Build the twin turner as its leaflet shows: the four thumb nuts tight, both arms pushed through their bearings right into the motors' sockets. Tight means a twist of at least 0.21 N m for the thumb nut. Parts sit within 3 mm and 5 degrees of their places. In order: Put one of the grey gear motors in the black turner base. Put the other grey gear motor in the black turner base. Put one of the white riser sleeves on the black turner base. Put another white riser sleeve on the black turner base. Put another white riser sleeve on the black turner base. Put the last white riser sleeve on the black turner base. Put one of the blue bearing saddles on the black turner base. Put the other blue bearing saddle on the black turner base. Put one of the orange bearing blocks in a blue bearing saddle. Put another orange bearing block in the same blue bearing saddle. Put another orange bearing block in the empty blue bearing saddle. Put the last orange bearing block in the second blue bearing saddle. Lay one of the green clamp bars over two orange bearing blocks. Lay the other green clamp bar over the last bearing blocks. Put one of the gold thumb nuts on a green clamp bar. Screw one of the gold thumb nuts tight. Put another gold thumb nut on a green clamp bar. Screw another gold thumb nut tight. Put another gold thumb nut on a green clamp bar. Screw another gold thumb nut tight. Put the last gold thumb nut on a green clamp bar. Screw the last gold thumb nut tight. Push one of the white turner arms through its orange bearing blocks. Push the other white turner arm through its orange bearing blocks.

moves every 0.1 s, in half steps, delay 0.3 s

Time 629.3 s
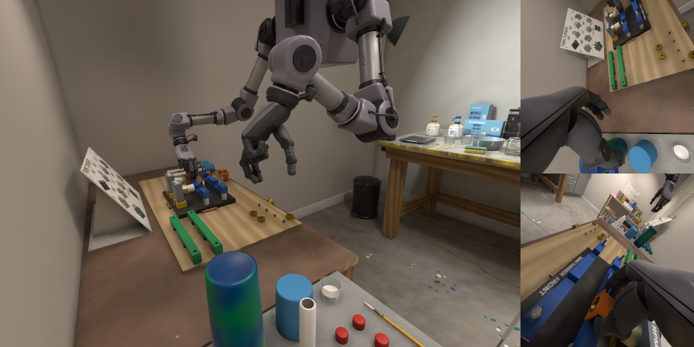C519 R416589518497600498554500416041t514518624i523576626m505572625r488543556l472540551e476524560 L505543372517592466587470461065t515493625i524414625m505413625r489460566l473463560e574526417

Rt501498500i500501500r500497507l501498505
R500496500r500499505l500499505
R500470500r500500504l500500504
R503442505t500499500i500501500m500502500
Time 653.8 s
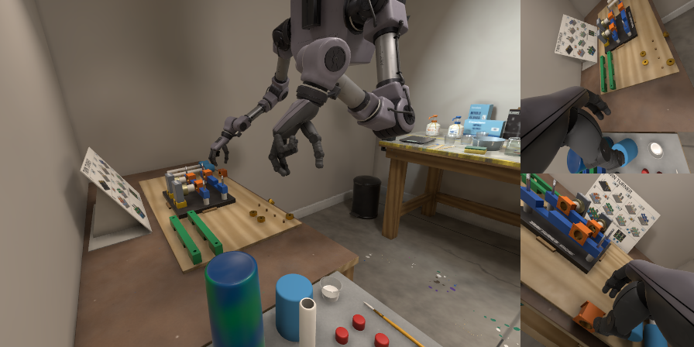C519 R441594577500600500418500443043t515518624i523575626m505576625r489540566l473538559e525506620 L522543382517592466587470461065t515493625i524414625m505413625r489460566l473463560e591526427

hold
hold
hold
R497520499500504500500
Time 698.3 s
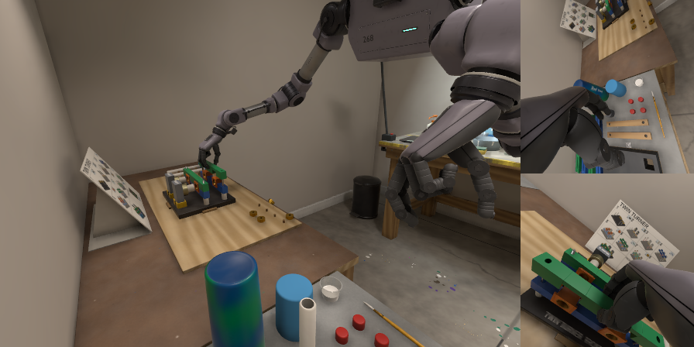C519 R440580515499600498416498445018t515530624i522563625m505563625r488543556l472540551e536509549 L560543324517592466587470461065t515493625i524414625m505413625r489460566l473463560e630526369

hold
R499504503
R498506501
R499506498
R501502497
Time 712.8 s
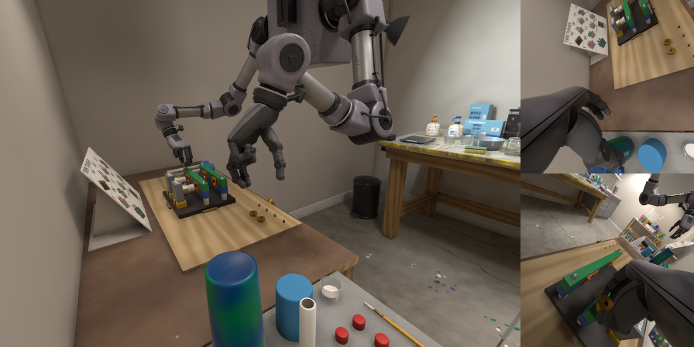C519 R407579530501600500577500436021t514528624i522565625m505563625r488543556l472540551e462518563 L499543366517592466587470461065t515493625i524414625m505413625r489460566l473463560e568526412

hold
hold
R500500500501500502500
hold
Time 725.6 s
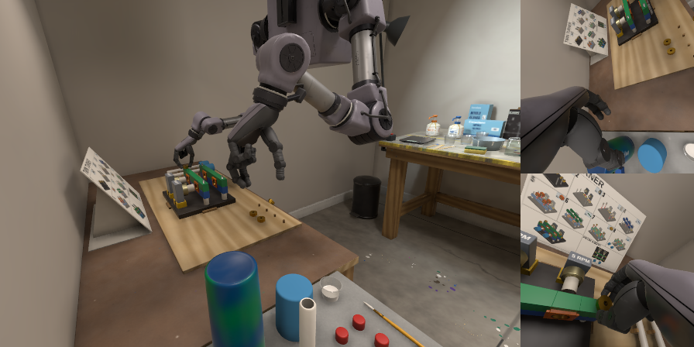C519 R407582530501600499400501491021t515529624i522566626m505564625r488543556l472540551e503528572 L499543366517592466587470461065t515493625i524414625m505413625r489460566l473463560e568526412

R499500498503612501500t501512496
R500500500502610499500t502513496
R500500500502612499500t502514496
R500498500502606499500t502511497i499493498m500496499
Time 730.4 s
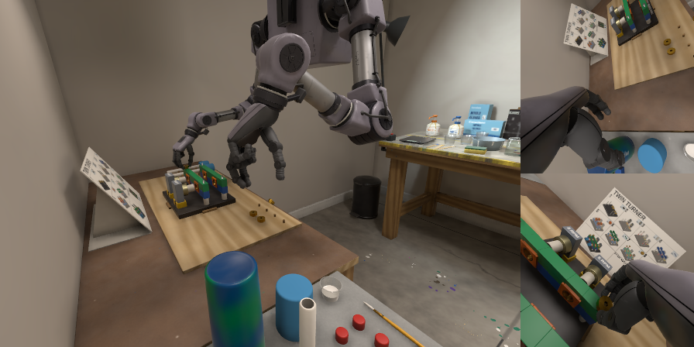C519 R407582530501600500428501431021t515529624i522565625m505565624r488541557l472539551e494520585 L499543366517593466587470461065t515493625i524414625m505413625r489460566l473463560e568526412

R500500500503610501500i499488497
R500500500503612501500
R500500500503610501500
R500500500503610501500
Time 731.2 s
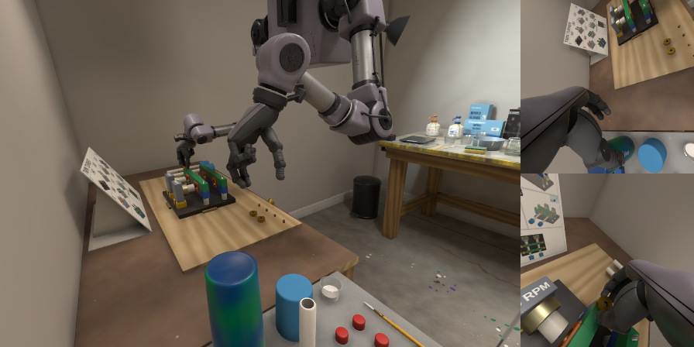C519 R407582530499600499439500579021t515528624i522565626m505564625r488543556l472540551e500534545 L499543366517592466587470461065t515493625i524414625m505413625r489460566l473463560e568526412

R502498499501554497500t499500500i500501500m500501500
R503500501501524497500
R500500500502500499500t500499500i500501500m500501500
R500502500500458500500m500501500
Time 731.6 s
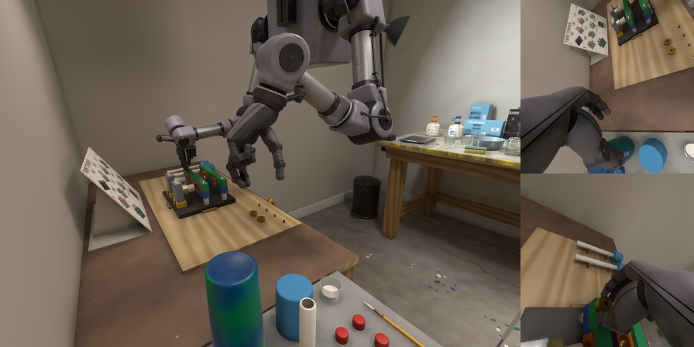C519 R407582530499600500500500600023t515528624i522566626m505565625r488543556l472540551e485531533 L498543366517592466587470461065t515493625i524414625m505413625r489460566l473463560e568526412

R500502500500418500500t501497500i500503500m500503500
R503502501500398500500i500503500m500504500
R502500499500392500500m500503500
R501498502500394500500i500502500r500498504l500499503
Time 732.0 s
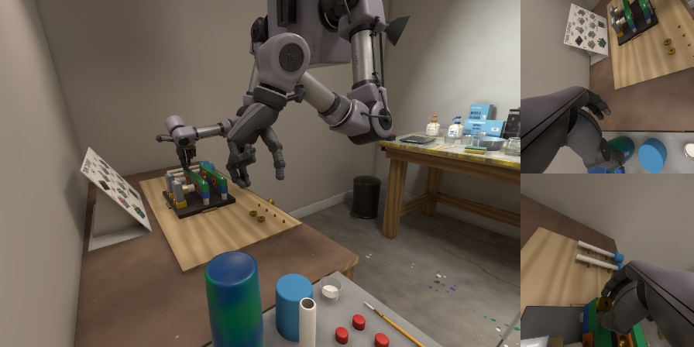C519 R407582530500600500487500599026t514526624i522568626m505566625r488543556l472540551e485531533 L498543366517592466587470461065t515493625i524414625m505413625r489460566l473463560e568526412

R501498502498394501500r500497506l501498505
R501500502498392501500i500500499r500497507l501498506
R500500500498394501500r500499506l500499505
R500498500498394501500
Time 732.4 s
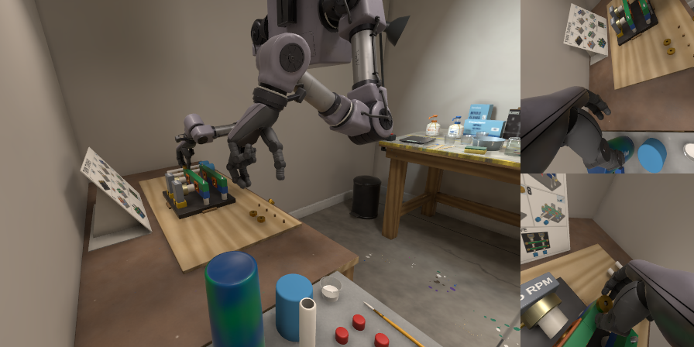C519 R407582530501600501421500561031t515524624i523571626m505570625r488541558l473539553e500534545 L499543366517593466587470461065t515493625i524414625m505413625r489460566l473463560e568526412

R501498502498394501500r500501503l500500502
R501498502498392501500
R498498501497392499500
R498498501497392499500
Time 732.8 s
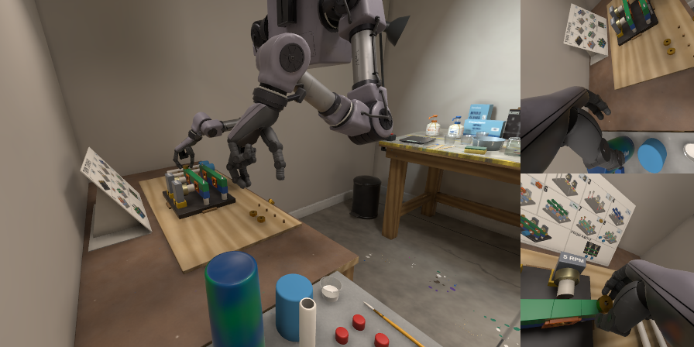C519 R407582530500600501401500490031t515524624i523571625m505570625r489540565l473538559e505530566 L499543366517593466587470461065t515493625i524414625m505413625r489460566l473463560e568526412

R498498501497394499500
R498498501498394497500
R498498501498392497500
R499496498498394497500i500499500
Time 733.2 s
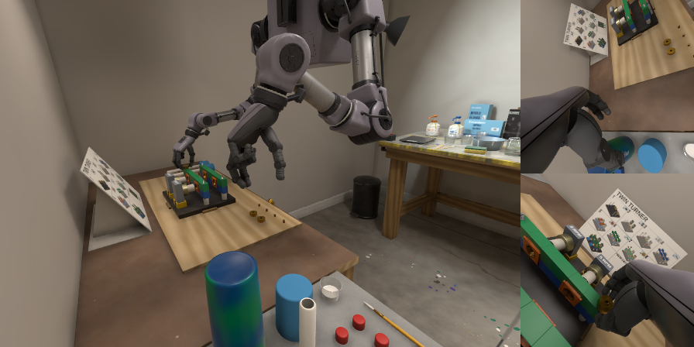C519 R407582530499600501436501423031t515524624i523571625m505570625r489540566l473538559e494521585 L499543366517593466587470461065t515493625i524414625m505413625r489460566l473463560e568526412

R502498499499394498500
R499496498499392498500
R499498498501394497500t500501500m500499500
R498498497499418496500t500505500i500496500m500496500
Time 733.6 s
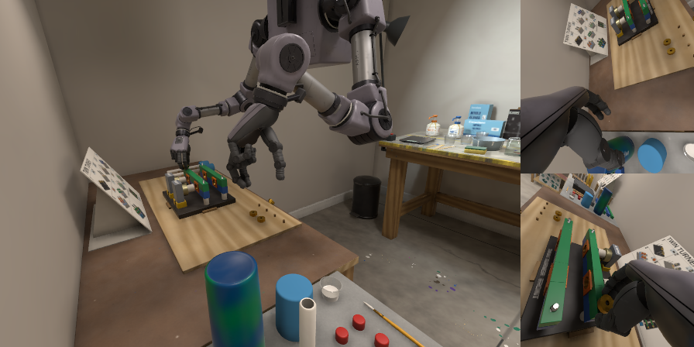C519 R407582530499600501508501400032t515524624i523571625m505570625r489540566l473538559e477515585 L499543366517592466587470461065t515493625i524414625m505413625r489460566l473463560e568526412

R501498497501448497500
R501498502501474497500t500504500i500496500m500496500
Rt500499500i500496500m500497500
R502500499502498499500t500506499i500499500m500499500
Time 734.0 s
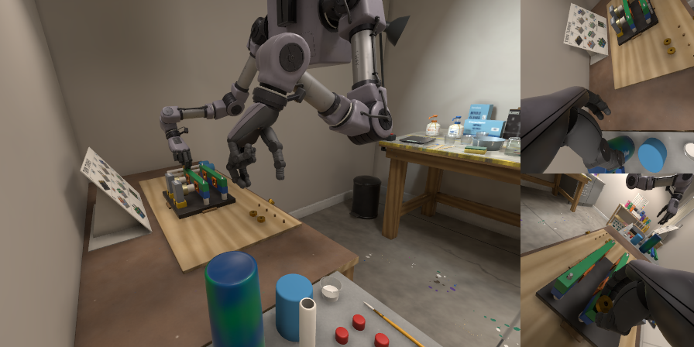C519 R407582530499600499567500426027t515526624i522568625m505568625r489540566l473538559e465518568 L498543366517592466587470461065t515493625i524414625m505413625r489460566l473463560e568526412

Rt501517495i500494498m500494497r500500497l500500498
R500500500t503527491i499490497m500490496
R500500500500508500500t503529489i499488496m500489495r500500497l500500497
R500500500500544500500i499487496m500488495r500500497
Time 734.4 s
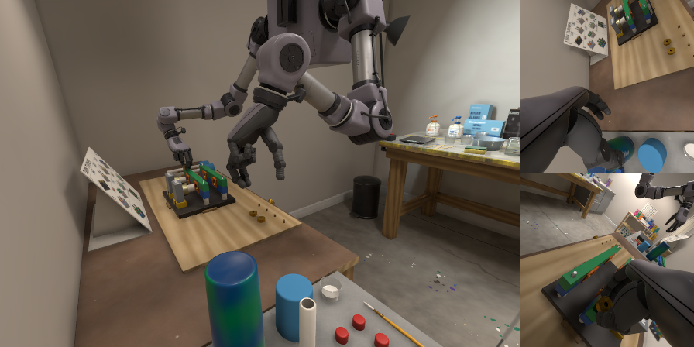C519 R407582530500600500572500431024t515526625i522566625m505565625r489540566l473538559e463518564 L499543366517592466587470461065t515493625i524414625m505413625r489460566l473463560e568526412

R502500499500582500500t504526490l500500498
R502500499500604500500t504525491i499488496m500489496r500500497l500500498
R502500499498610501500t504524492i499489497m500490496r500500497l500500498
R502500499498608501500t504522493m500490497l500501498
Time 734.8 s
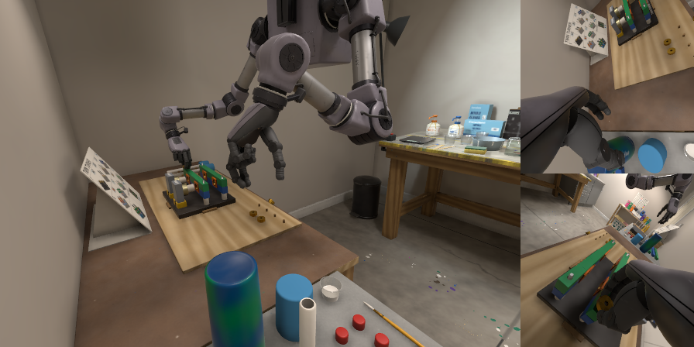C519 R407582530500600501557501418020t514530624i522566625m505564624r489540562l473538556e464518567 L498543366517593466587470461065t515493625i524414625m505413625r489460566l473463560e568526412

R502500499498608501500t503521493i499490497m500491497r500501497l500501498
R502500499499608503500t503520493l500501498
R502500499499608503500t503519494i499491497m500492497l500501498
R502500499499608503500t503518494r500501499
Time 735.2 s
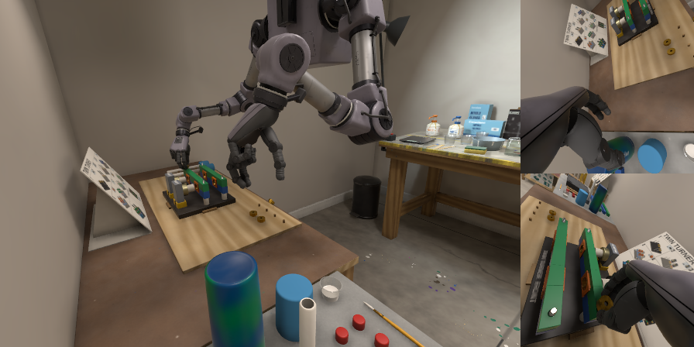C519 R407582530501600501484501401021t514529624i522566625m505564624r489540558l473538554e478515585 L499543366517593466587470461065t515493625i524414625m505413625r489460566l473463560e568526411

R500500500499608503500t503518495i499491498m500492497l500501499
R500500500499610503500r500502499l500501499
R499500498501608502500
R499500498503608501500
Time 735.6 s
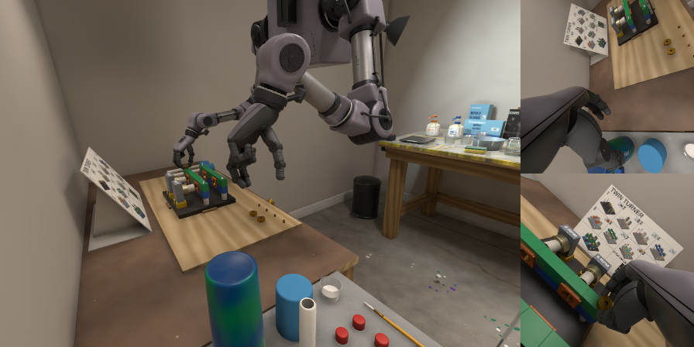C519 R407582530501600500419501441021t515529624i522566625m505565625r488542556l472539551e495521585 L499543366517593466587470461065t515493625i524414625m505413625r489460566l473463560e568526412

R500500500503608501500
R500500500503606501500t502517495m500493498
R500500500503606501500t502516495
R500500500503608501500i499492497
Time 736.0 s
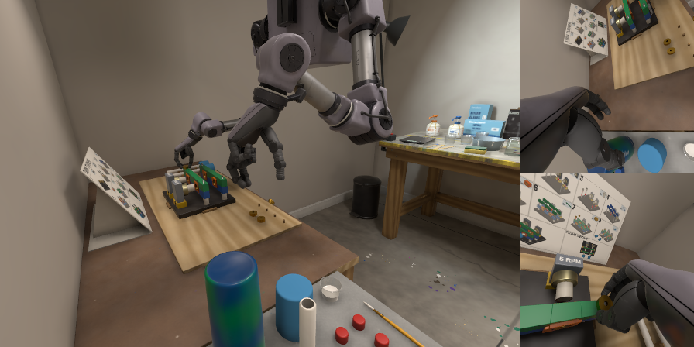C519 R407582530501600499401501516021t515529624i522566625m505565625r488543555l472540550e505531565 L499543366517592466587470461065t515493625i524414625m505413625r489460566l473463560e568526412

R500500500504610499500t502515496i499492498
R500500500503608498500m500494498
R500498500502602499500t502511497i500494499m500495498
R501498502502580499500t501504499i500498499m500498499
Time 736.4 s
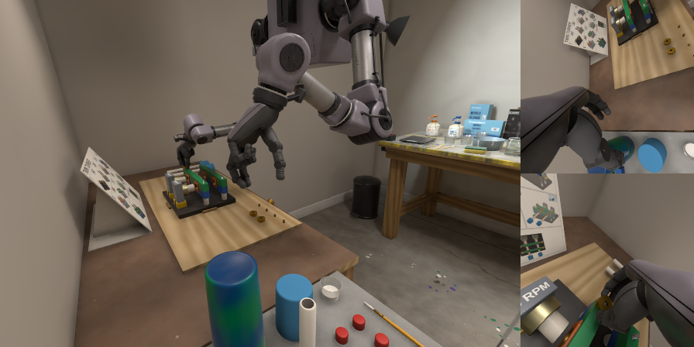C519 R407582530499600499440501580021t515529624i522566625m505565625r488543555l472540550e500534545 L499543366517592466587470461065t515493625i524414625m505413625r489460566l473463560e568526412

R501498502502552499500t501500500i500501500m500501500
R498500501502526499500t501500500
R498500501502500499500t501500500i500501500m500501500
R500502500499456498500t501500500i500501500m500501500
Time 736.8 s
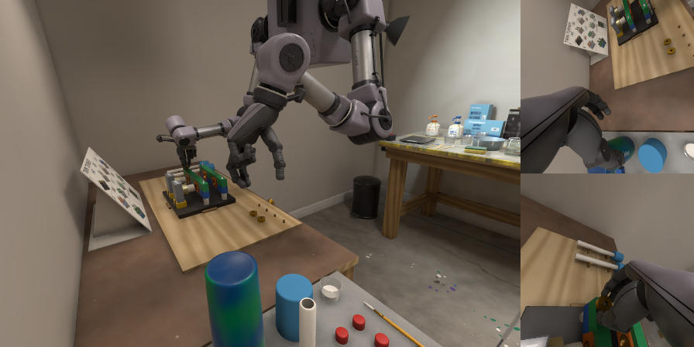C519 R407582530499600500500500600023t514528624i522566625m505565625r488543555l472540550e485531534 L498543366517592466587470461065t515493625i524414625m505413625r489460566l473463560e568526412

R500502500499414498500t501498500i500503500m500503500
R503502501500394500500i500503500m500504500
R503500501501390502500t500498500i500502500m500503500
R503500501501386502500t500498500r500498504l500498504
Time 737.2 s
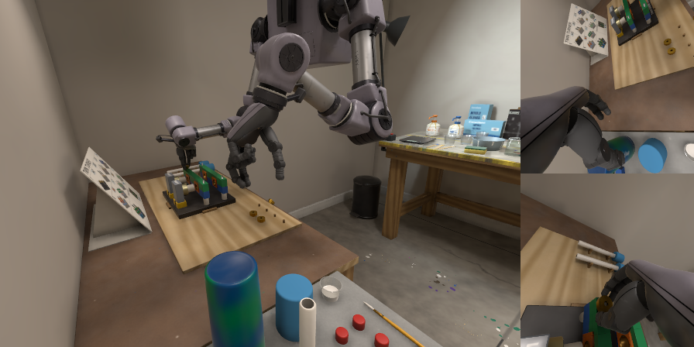C519 R407582530500600500494500600026t515526625i522568625m505566625r488543555l472540550e485531534 L498543366517592466587470461065t515493625i524414625m505413625r489460566l473463560e568526412

R501498502500388500500r500499505l500499504
R501498502498388501500r500499505l500499504
R500498500498390501500t500503500i500499500m500499500r500498507l500499506
R500498500498416501500t500507500i500495500m500495500
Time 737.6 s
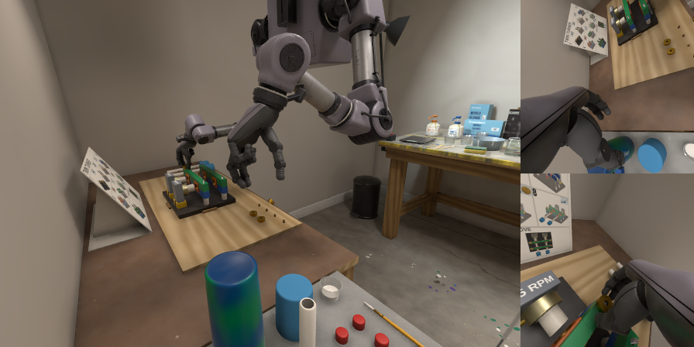C519 R407582530500600501419500559031t515524625i523570625m505570625r488542558l473539553e501534546 L499543366517593466587470461065t515493625i524414625m505413625r489460566l473463560e568526412

R500498500498446501500t500510500i499492500m500492500r500499504
R502500499498474501500t500501500i499490500m500490500
R500500500498490501500t501508497i500497499m500499499
Rt502521492i499492496m500495496r500500497l500500498
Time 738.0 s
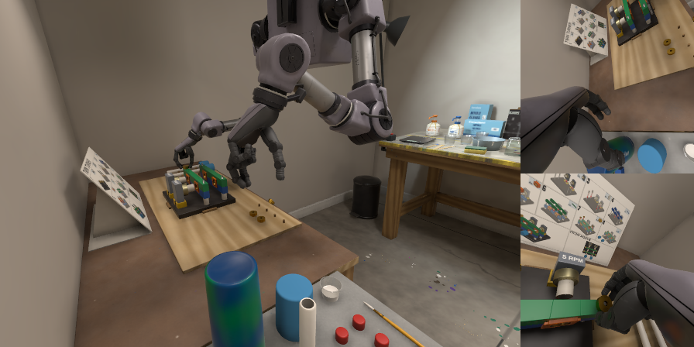C519 R407582530500600501400500496025t515527625i522567625m505567625r489540565l473538559e505530565 L499543366517593466587470461065t515493625i524414625m505413625r489460566l473463560e568526412

Rt503533487i499488495m500490494
Ri499485495m500488495r500500497l500500497
Ri499483495m500487495r500500497
Rl500500498
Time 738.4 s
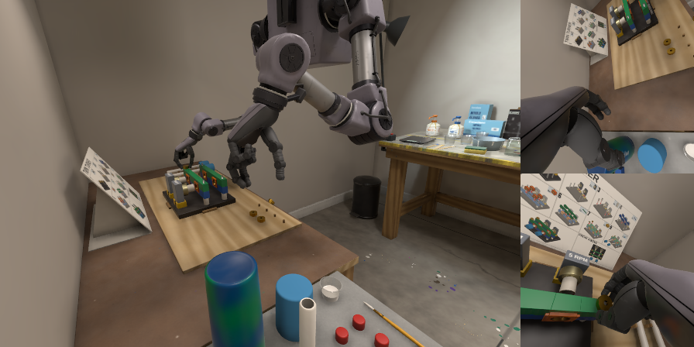C519 R407582530500600501401500488021t515530624i522567625m505565624r489540564l473538558e505529569 L499543366517592466587470461065t515493625i524414625m505413625r489460566l473463560e568526412

Rt504527490i499485495m500489495r500500497l500500498
R499498498500502500500t503521493i499489497m500492497r500501497l500500498
Rl500501498
R499498498500514500500r500501497l500501498
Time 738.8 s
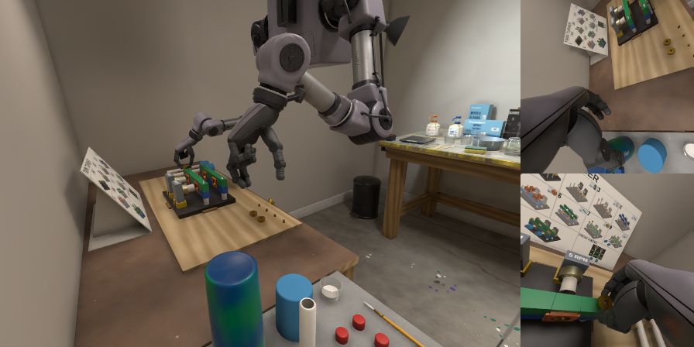C519 R407582530500600500401500488020t514530624i522566625m505564624r489540561l473538556e505529570 L499543366517592466587470461065t515493625i524414625m505413625r489460566l473463560e568526412

R499498498500536500500t504525491i499487496m500490496r500501498l500501498
R499500498500552500500t505528489i499485495m500488495l500501498
R499500498500556500500t506531488i499484495m500487494r500501499
R499498498500558500500r500501499l500501499
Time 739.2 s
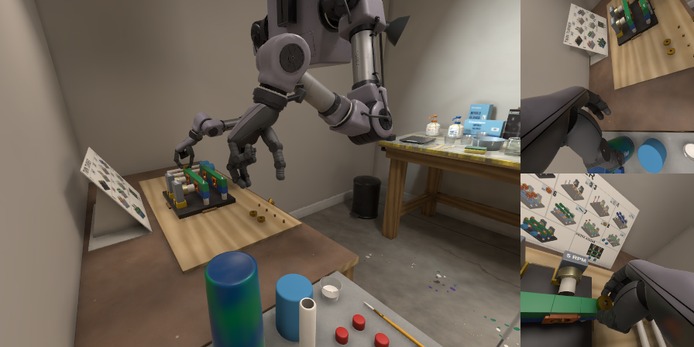C519 R407582530500600500400500496020t514530624i522566625m505565625r488541557l473539553e505530568 L499543366517592466587470461065t515493625i524414625m505413625r489460566l473463560e568526412

R500498500500558500500t507530488
R498500501500558500500
R498500501502558499500
R498498501502560499500t509530487
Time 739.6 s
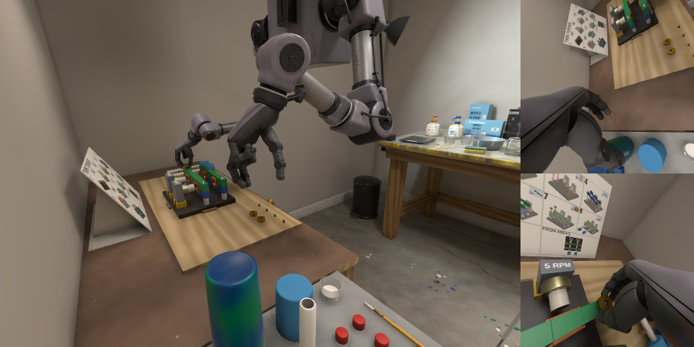C519 R407582530500600500407500536020t512530624i522566625m505565625r488543556l472540551e505532557 L499543366517592466587470461065t515493625i524414625m505413625r489460566l473463560e568526412

R498498501502558499500
R500498500502558499500
R500498500502558499500
R498498501500556500500t512531487m500486494
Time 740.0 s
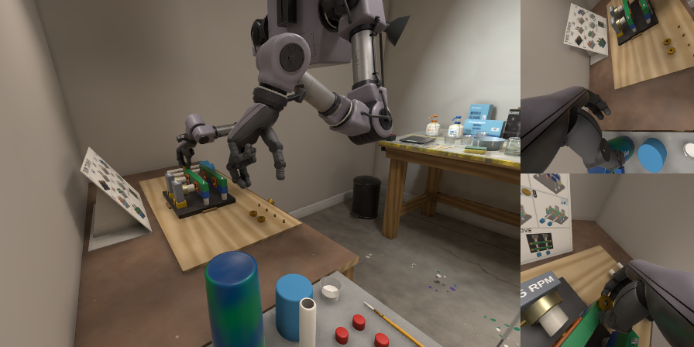C519 R407582530500600499429500571020t511530624i522565625m505565624r488543556l472540551e501534547 L499543366517592466587470461065t515493625i524414625m505413625r489460566l473463560e568526412

R500498500500548500500
R500498500502534499500
R501500502502516499500
R504500502
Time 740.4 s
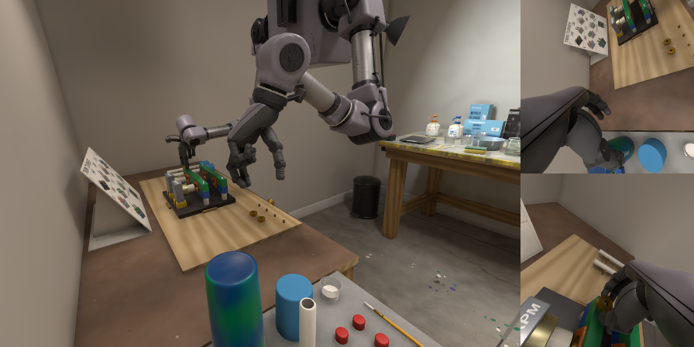C519 R407582530500600500458500591021t510529624i522565625m505565624r488543556l472540551e494533539 L499543366517592466587470461065t515493625i524414625m505413625r489460566l473463560e568526412

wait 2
Rt504516495i499492498m500492497
Rt500499500i500499500m500499500
Ri500501500m500501500
hold
Rt500501500i500500499m500502500
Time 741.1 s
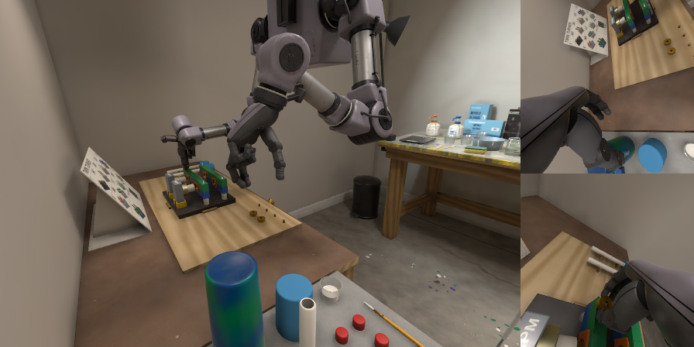C519 R406582530499600500472500596020t515530624i522565625m505566625r488543556l472540551e490532536 L498543366517592466587470461065t515493625i524414625m505413625r489460566l473463560e568526412

Rt500500499i500501500
Rt500496500i500504500m500505500r500500501
Rt500494500i501506500r500498505l500499504
Ri500504500m500503500r500497506
Rt500498500i500501500r500498507l500499505
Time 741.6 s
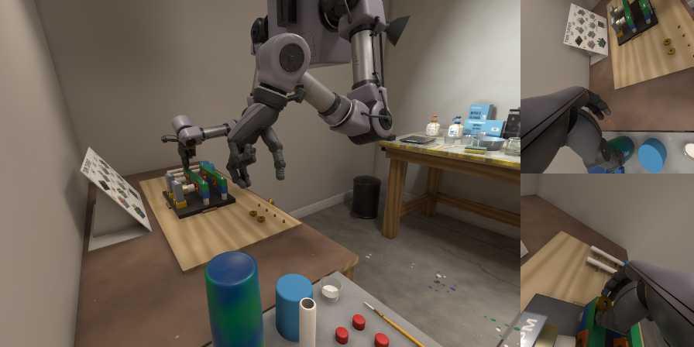C519 R407582530499600500472499596026t515527624i522568625m505568625r488543556l472540551e490532536 L499543366517592466587470461065t515493625i524414625m505413625r489460566l473463560e568526412

R500500500500478500500i500499500r500499505l500499504
R500500500500436500500r500500504l500499504
R501502502500418500500t500504500i500497500m500497500
R501500502500434500500t500507500i499494500m500493500
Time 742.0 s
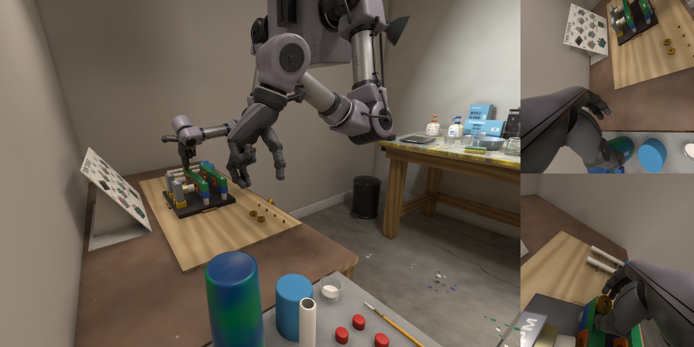C519 R407582530500600500471500596035t515522624i523572625m505572625r489540563l473539556e490532536 L499543366517592466587470461065t515493625i524414625m505413625r489460566l473463560e568526412

R500498500500462500500t500510500i499491500m500491500
Rt500510500i499490500m500490500
Rt501504499i500498499m500499499
Rt502516494i499493497m500495496r500500498l500500498
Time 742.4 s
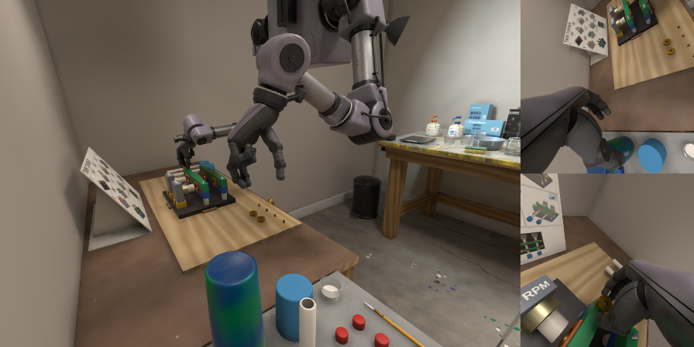C519 R407582530500600500430500572026t515526624i522568625m505567625r489540566l473538559e499534544 L499543366517593466587470461065t515493625i524414625m505413625r489460566l473463560e568526412

R500502500t503528489i499487495m500489494r500500497
Rt503529488i499485495m500487494l500500497
R498498501500512500500t504529488i499483494m500485494r500500497
R498498501500532500500r500500497l500500498
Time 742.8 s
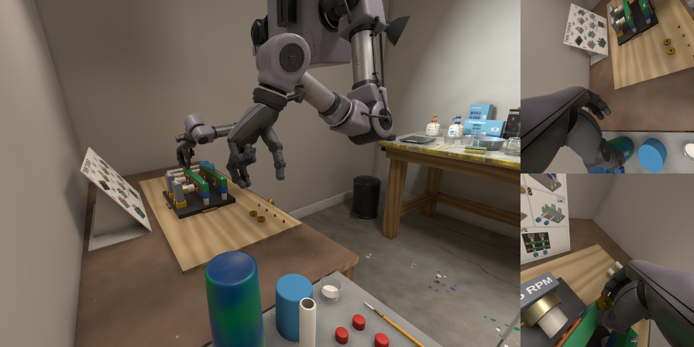C519 R407582530500600500428500569021t515529624i522566625m505565624r489540565l473538558e500534546 L499543366517592466587470461065t515493625i524414625m505413625r489460566l473463560e568526412

R498498501500546500500t505529488l500500498
R500498500500552500500t507530488i499484495r500500497l500500498
R501498502500552500500
R501500502502552499500t511530488r500501497l500501498
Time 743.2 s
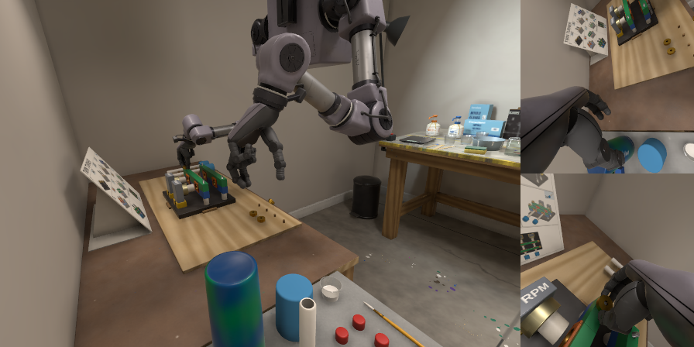C519 R407582530500600500438500579020t512530624i522565625m505565625r489540561l473538555e499534543 L499543366517592466587470461065t515493625i524414625m505413625r489460566l473463560e568526412

R504500502502550499500
R507500503502546499500i499488496m500483493l500501498
R507500503501534497500r500501499
hold
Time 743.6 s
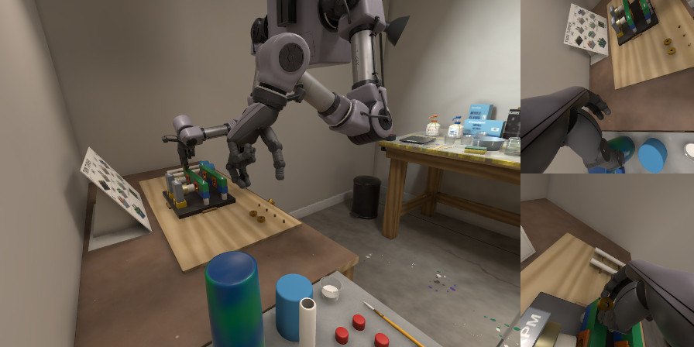C519 R406582530499600500470500596020t512529624i522563624m505566625r488541557l473539553e491533537 L498543366517592466587470461065t515493625i524414625m505413625r489460566l473463560e568526412

Rt511531488m500482492r500501499l500501499
hold
hold
R508500502t506516495i499494498m500491496
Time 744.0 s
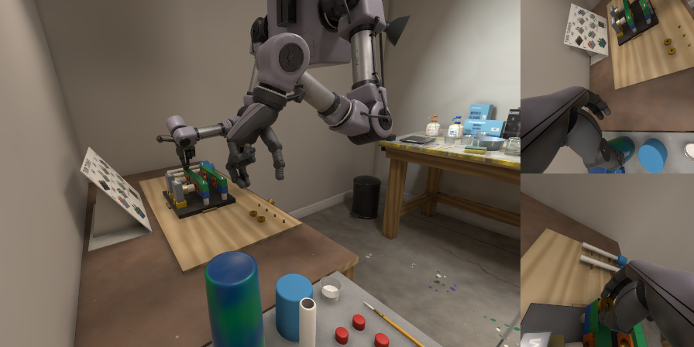C519 R406582530499600500488500599020t511529624i522563625m505566626r488542556l472539552e486531534 L498543366517592466587470461065t515493625i524414625m505413625r489460566l473463560e568526412

R508498502500504500500t499500500i500499500m500499500
Rt497500500i500500499m500501500
R506500501t497500500i500500499m500501500
Rt499500500m500501500
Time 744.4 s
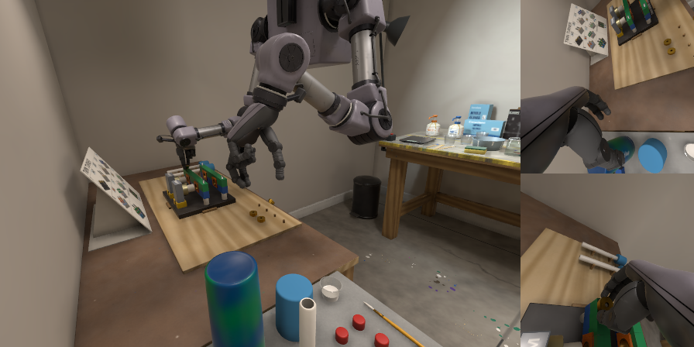C519 R406582530500600500488500599021t514529624i522564625m505566625r488542556l472540551e486531534 L498543366517592466587470461065t515493625i524414625m505413625r489460566l473463560e568526412

Rt500500499i500499500m500502500
Rt500496499i500503500m500505500r500500501l500499501
Rt502493500i501507501m500506500r500499505l500499504
Rt503494501i501508501m500503500r500499505l500499504
Rt503498501i500504501r500499505l500499505
